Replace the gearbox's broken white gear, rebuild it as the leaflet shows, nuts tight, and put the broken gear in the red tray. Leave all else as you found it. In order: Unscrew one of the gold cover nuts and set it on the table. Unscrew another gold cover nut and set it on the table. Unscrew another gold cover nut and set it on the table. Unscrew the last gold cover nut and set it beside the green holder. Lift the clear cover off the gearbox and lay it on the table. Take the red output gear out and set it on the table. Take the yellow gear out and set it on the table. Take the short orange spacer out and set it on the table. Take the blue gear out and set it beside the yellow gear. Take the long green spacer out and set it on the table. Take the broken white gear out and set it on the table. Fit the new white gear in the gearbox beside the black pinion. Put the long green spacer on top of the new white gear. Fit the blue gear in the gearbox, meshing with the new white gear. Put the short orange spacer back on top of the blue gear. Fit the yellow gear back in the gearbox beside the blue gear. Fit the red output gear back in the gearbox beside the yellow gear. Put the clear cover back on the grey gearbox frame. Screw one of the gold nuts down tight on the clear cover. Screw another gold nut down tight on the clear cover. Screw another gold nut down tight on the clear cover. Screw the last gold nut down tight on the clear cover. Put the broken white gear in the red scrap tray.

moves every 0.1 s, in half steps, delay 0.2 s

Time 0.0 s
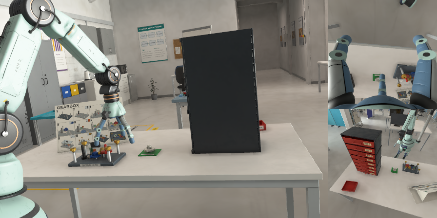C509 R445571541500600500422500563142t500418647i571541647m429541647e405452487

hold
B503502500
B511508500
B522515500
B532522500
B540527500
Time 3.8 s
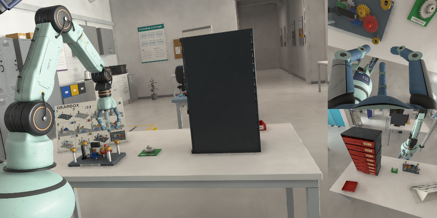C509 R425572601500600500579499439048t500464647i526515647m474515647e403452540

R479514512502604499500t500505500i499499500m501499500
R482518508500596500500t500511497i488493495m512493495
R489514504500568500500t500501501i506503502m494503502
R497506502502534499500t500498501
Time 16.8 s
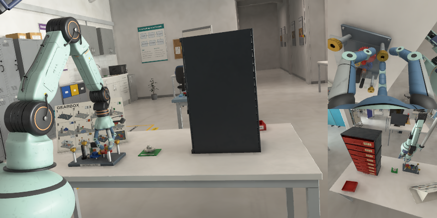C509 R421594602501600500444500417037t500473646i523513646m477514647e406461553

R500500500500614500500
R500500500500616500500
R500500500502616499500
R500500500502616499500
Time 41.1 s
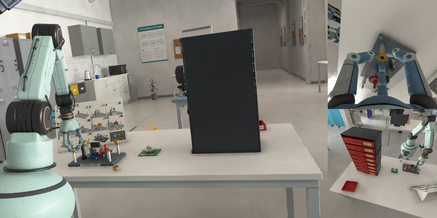C509 R374595613500600500521500598020t500482646i515508645m484509646e387463561

R499498503500466500500
hold
R499498503500500500500
hold
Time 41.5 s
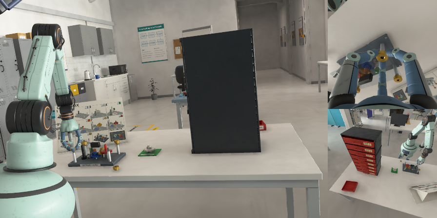C509 R374595613500600500470500596020t500482646i516508645m484509646e387463561

Rt500508496i490495495m511494495
Rt500500499i499500500m501500500
Rt500498500i502501500m498501500
Rt500497500i503502500m497502500
R500500500500500500500t500495500i505504500m495504500
Rt500494500i505504500m495504500
Rt500496500
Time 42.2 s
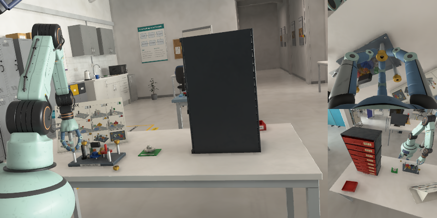C509 R374594613500600500470500595026t500478646i518509646m482510646e387463561

Rt500499500
R500500500500526500500i501501501
R500500500500570500500
R500500500500598500500
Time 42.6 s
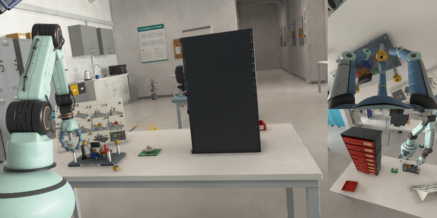C509 R374594613500600500473500596037t500473646i523513646m477514646e387463561

R500500500500608500500
R500500500502610499500
R500500500502610499500
R500500500500608500500
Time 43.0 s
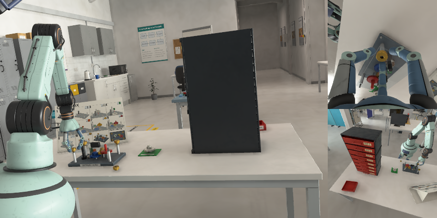C509 R374594613500600500535500594038t500473646i523513647m477514646e387463561

R500500500500608500500
R500500500502608499500
R500500500502610499500
R500500500500610500500
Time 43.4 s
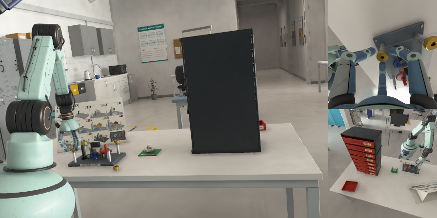C509 R374594613500600500593500537038t500473646i523513647m477514646e387463561

R500500500500608500500
R500500500502608499500
R500500500502608499500
R500500500500584500500
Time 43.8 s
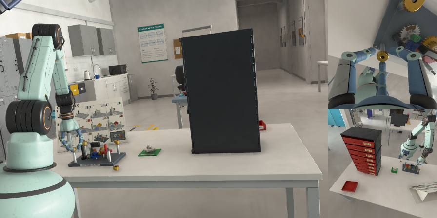C509 R374594613500600500590500455038t500473646i523513647m477514646e387463561

R500500500500540500500
R500500500500510500500
hold
hold
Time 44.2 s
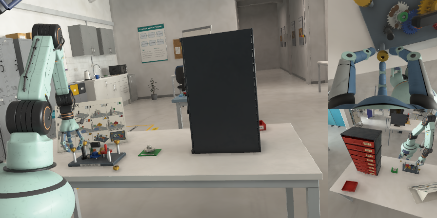C509 R374594613500600500549500413038t500473646i523513647m477514646e387463561

Rt500504501i495497500m503498501
hold
Rt500505500i495497500m504497500
Rt500505500i496498500m505497500
Rt500504498i496498498m504497498
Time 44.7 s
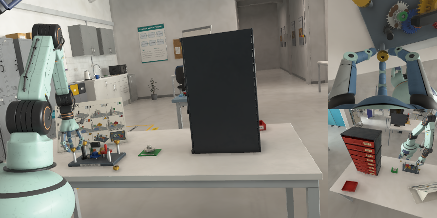C509 R374594613500600500549500413031t500477647i519511647m479512647e387463561

Rt500508496i490494495m510494495
R500500500500474500500t500511495i485492492m514492492
R500498500500426500500t500511495i484491491m515492492
R500498500500394500500
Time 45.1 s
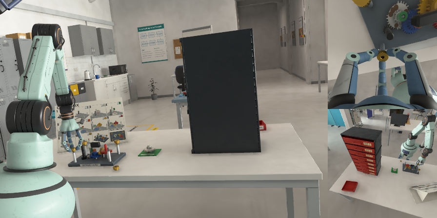C509 R374595613500600500552500414022t500482645i517510646m483509646e387463561

R500498500500386500500t500511495i484490491m517493492
R500498500500384500500t500512494i483489490m518492490
R500498500498382501500
R501498502498382501500
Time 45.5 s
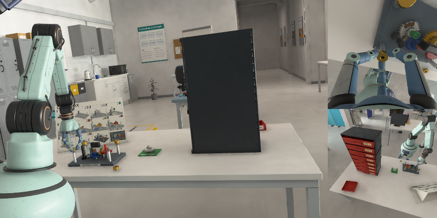C509 R374595613501600500597500476021t500482645i515510646m483508646e386463561

R501498502500384500500
R501498502500384500500m519494491
R501498502498382501500
R501498502498382501500
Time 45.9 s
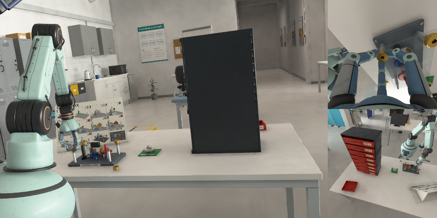C509 R374595613500600500586500551021t500482645i515509646m482508645e387463561

R501498502500382500500
R499498503500386500500
R499498503500384500500
R499498503500382500500
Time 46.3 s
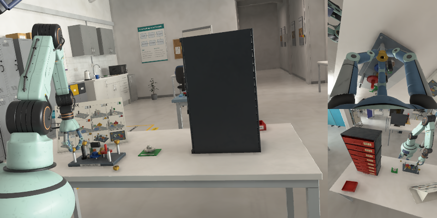C509 R374595613500600500514500599021t500482645i516509646m483508645e387463561

R498498501500384500500
R498498501500382500500
R499498503498382501500
R499498503498384501500
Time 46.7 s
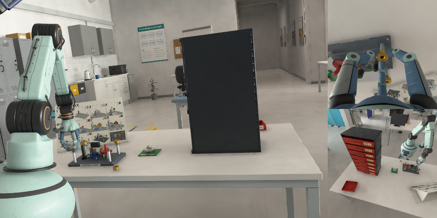C509 R374594613500600500432500573021t500482645i516508646m483508645e387463561

R498498501500384500500
R498498501500384500500
R498498501500384500500
R500498500500384500500
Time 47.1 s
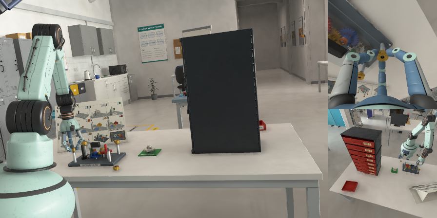C509 R374594613500600500400500493021t500482645i516508646m484508645e387463561

R500498500500382500500
R500498500500384500500
R500498500500384500500
R500498500500410500500
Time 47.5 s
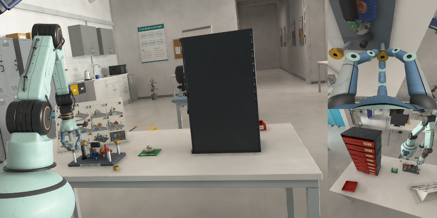C509 R374594613500600500443500418021t500482645i516509646m484509645e387463561

R500498500500458500500
hold
hold
R500498500500500500500t500509496i486491493m513496494
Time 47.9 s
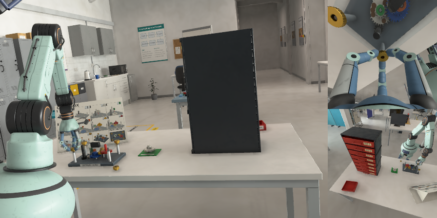C509 R374594613500600500503500400021t500482645i516509646m484509645e387463561

Rt500503499i495497498m505498498
Rt500499500i501501500m499500500
Rt500497500i502502500m497501500
Rt500495500i504502500m496502500
Rt500493500i506503500m495504500
R500500500t500495501i504503500
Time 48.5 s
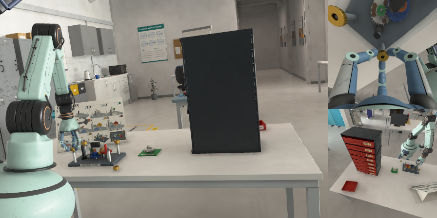C509 R374594613500600500503500400027t500479645i519511646m481510646e387463561

hold
R500500500500508500500
R500500500500550500500
R500500500500594500500
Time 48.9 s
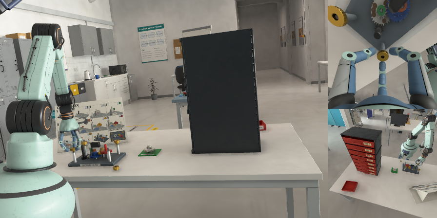C509 R374594613500600500500500400037t500474646i523513646m477513646e387463561

R500500500500612500500
R500500500500616500500
R500500500502616499500t500499500
R500500500502616499500
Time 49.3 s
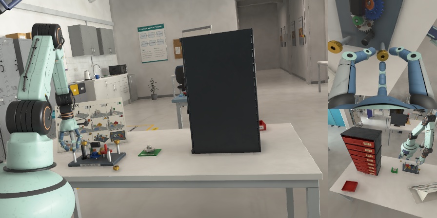C509 R374594613500600500429500430037t500474646i523514647m477514646e387463561

R500500500500616500500
R500500500500616500500
R500500500500616500500
R500500500500616500500
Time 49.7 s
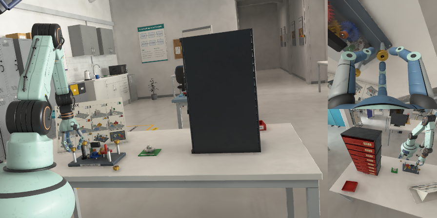C509 R374594613500600500400500500038t500473646i523514647m477514646e387463561

R500500500500614500500
R500500500502616499500
R500500500502616499500
R500500500500618500500
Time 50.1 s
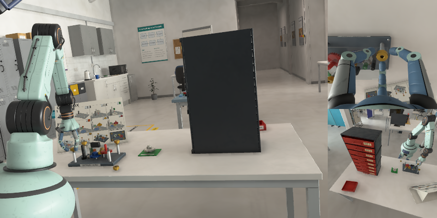C509 R374594613500600500437500577038t500473646i523514647m477514646e387463561

R500500500500616500500
R500500500502616499500
R500500500503616501500
R500500500501616502500
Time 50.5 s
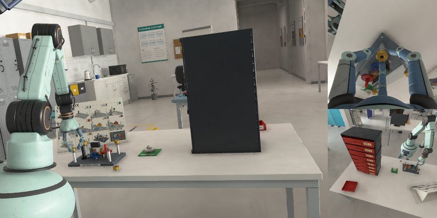C509 R374594613501600500521500598038t500473646i523514647m477514646e387463561

R500500500500618500500
R500500500500616500500
R500500500500616500500
R500500500502616499500
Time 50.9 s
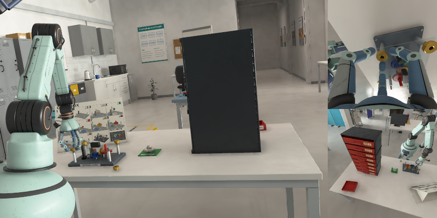C509 R374594613500600500594500535038t500473646i523514647m477514646e387463561

R500500500502616499500
R500500500500618500500
R500500500500616500500
R500500500500608500500
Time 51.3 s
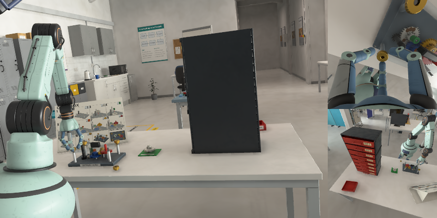C509 R374594613500600500586500449038t500473646i523514647m477514646e387463561

R500500500500568500500
hold
hold
hold
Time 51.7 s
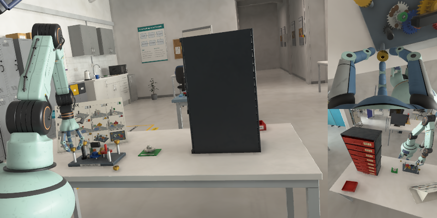C509 R374594613500600500549500413038t500473646i523514647m477514646e387463561

Rt500505500i496497500m503498500
hold
Rt500505500i496497500
Rt500505500i496498500m503498500
Rm503498500
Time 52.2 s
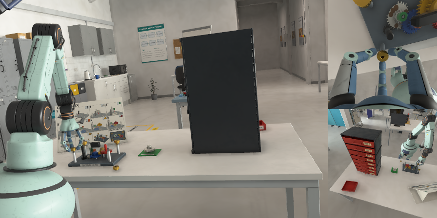C509 R374594613500600500550500413031t500477646i520511647m479512646e387463561

Rm503498500
Rt500502499i497498498m502499499
Rt500506497i492495496m506497497
Rt500509496i488493494m510494495
Rt500509496i487493494m511494495
R499500498500474500500t500509496m511494495
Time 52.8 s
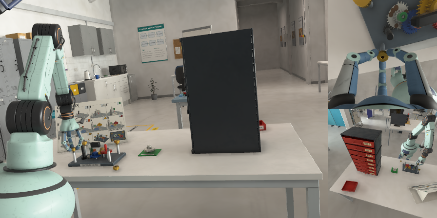C509 R374594613500600500550500413022t500482646i517509646m483510645e387463561

R499500498500428500500
R500498500500396500500i488493494
R500498500500384500500t500510495i486492492m513493493
R500500500500382500500t500512494i484491491m515492492
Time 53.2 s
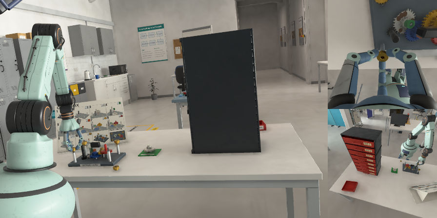C509 R374594613500600500584500445021t500482646i516509646m483509645e387463561

R500498500500382500500t500513494i483490490m516492491
R500498500500384500500
R502498499498384501500i484491491m517492491
R502498499498384501500
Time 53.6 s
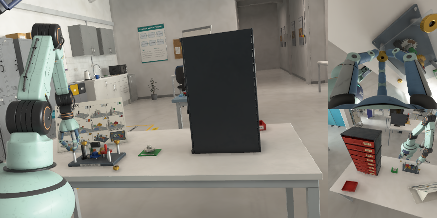C509 R374594613500600500598500520021t500482646i515509645m483509645e387463561

R501500502500384500500
R501498502500382500500
R501498502500382500500
R501500502500384500500
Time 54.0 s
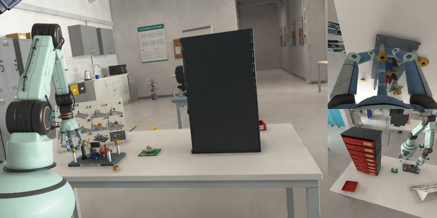C509 R374594613500600500546500589020t500482646i515508645m483509645e387463561

R501498502500384500500
R501498502500384500500
R502498503500382500500
R500498504500384500500
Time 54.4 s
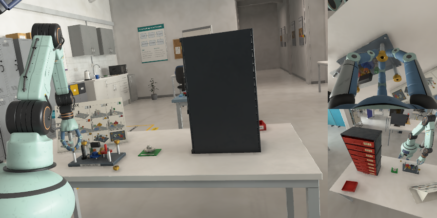C509 R374594613500600500460500591021t500482646i515508645m483509645e387463561

R499498503500384500500
R499498503500384500500
R499498503500382500500
R499498503500382500500
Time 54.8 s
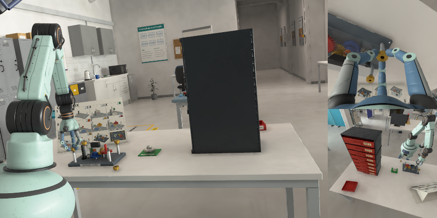C509 R374594613500600500404500526020t500482646i516508646m483509645e387463561

R499498503500384500500
R498498504500384500500
R497498502500384500500
R498498501500382500500
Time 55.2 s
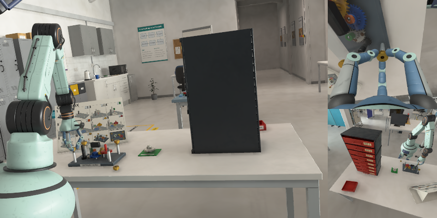C509 R374594613500600500419500441021t500482646i516508646m483509645e387463561

R498500501500384500500
R498500501500410500500
R498498501500458500500
hold
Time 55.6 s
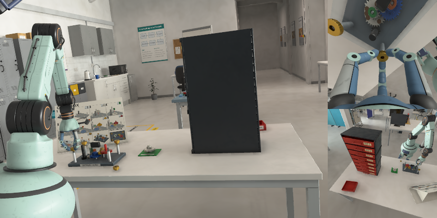C509 R374594613501600500492500400020t500482646i516508646m484509645e387463561

hold
Rt500510495i487494493m511493494
Rt500503498i495498498m504498498
Rt500499500i501500500m499500500
Rt500497500i502501500m497501500
Rt500495500i504502500m496502500
Rt500493501i506504500m494504501
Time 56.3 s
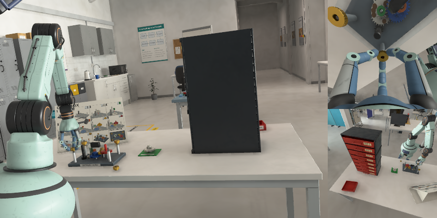C509 R374594613501600500502500400025t500480646i518510646m482510645e387463561

Rm496502501
Rm498501501
R500500500500508500500i501501500
R500500500500548500500
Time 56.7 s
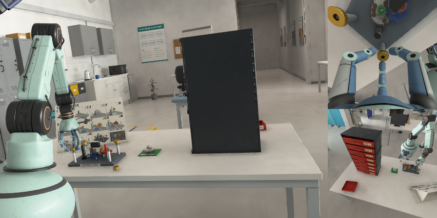C509 R374594613500600500502500400037t500474647i523513646m477513646e387463561

R500500500500592500500
R500502500500612500500
R500500500500616500500
R500500500500616500500
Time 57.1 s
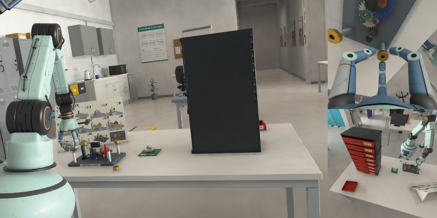C509 R374594613500600500456500410038t500474647i524513646m477513647e387463561

R500500500502618499500
R500500500502616499500
R500500500500614500500
R500500500500616500500
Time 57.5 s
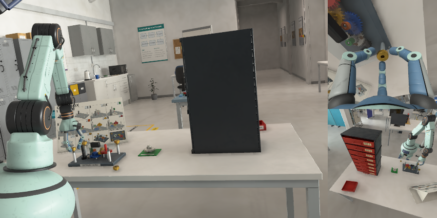C509 R374594613500600500402501478038t500474647i524513646m477513647e387463561

R500500500500618500500
R500500500500616500500
R500500500500616500500
R500500500502616499500
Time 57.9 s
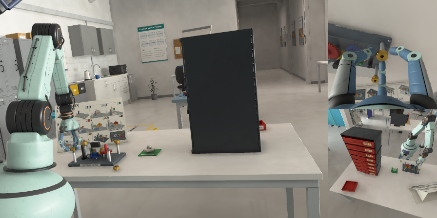C509 R374594613500600500421500562038t500474647i524513646m477513647e387463561

R500500500502618499500
R500500500500616500500
R500500500500616500500
R500500500502616499500
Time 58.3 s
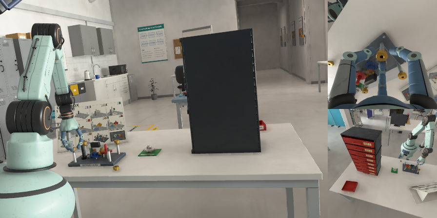C509 R374594613501600500499500600038t500474647i524513646m477513647e387463561

R500500500502618499500
R500500500501616502500
R500500500501616502500
R500500500502616499500
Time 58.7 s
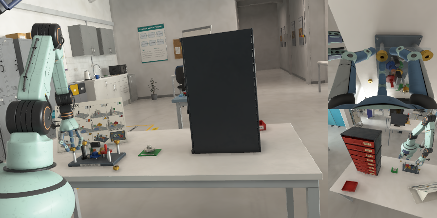C509 R374594613500600500577500564038t500474647i524513646m477513647e386463561

R500500500502616499500
R500500500500616500500
R500500500500616500500
R500500500500616500500
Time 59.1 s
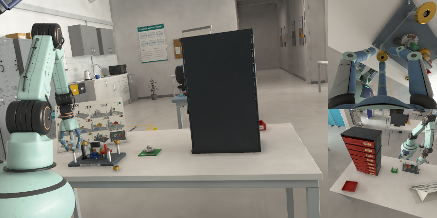C509 R374594613500600500598500480038t500474647i524513646m477513647e387463561

R500500500500610500500
R500500500500568500500
R500500500500522500500
hold
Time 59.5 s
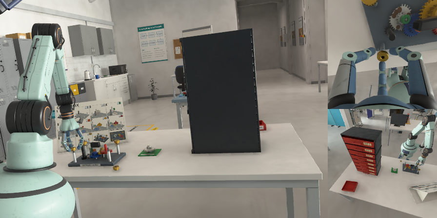C509 R374594613500600500550500414038t500474647i524513646m477513647e387463561

hold
Rt500506500i496498500m504498500
hold
Rt500506500i496498500m504498500
Ri496498500m504498500
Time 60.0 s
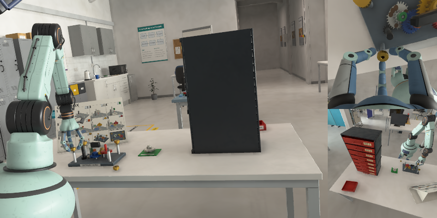C509 R374594613500600500549500413033t500477647i522513646m479512647e387463561

Ri496498500
Rt500504498i496498498m505497498
R500500500500474500500t500509496i490495495m511494494
R500500500500426500500t500509496i490494495m512493494
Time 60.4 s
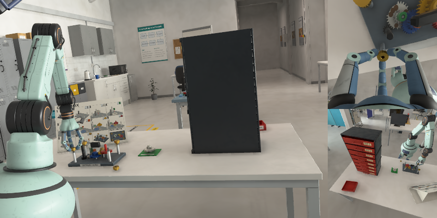C509 R374594613500600500549500413025t500481647i518510647m482511647e387463561

R500500500500394500500t500509496i490493495m512494494
R500498500500386500500t500509496i489492494m514493493
R500498500500384500500t500511495i487491493m516493492
R500500500500384500500t500513494i486490492m518492491
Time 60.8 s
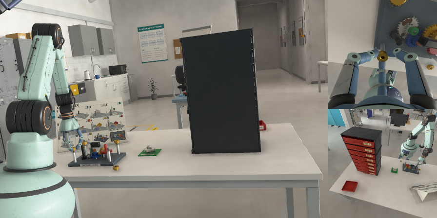C509 R374594613500600500594500466022t500483646i516510646m482509646e387463561

R500498500500384500500i485490491m518491490
R500498500500382500500
R501500502500384500500t500513493
R501498502498384501500
